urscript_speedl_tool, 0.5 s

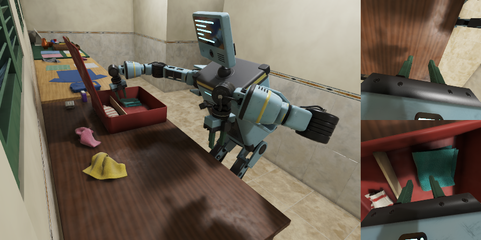R -393 584 1471, 19 97 14, 81 -23 53, 42. L 169 445 696, 2 100 0, 86 -2 52, 41. Base. Camera 654, 3 45 89, 100 -6 0

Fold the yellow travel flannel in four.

speedl(in_tool([-0.069, 0.046, -0.123, 0.24, 0.21, -0.25]), a=5) # right
rq_move(157) # right
speedl(in_tool([0.000, 0.000, 0.000, 0.00, 0.00, 0.00]), a=5) # left
rq_move(161) # left
set_base([0.000, 0.000, 0.000])
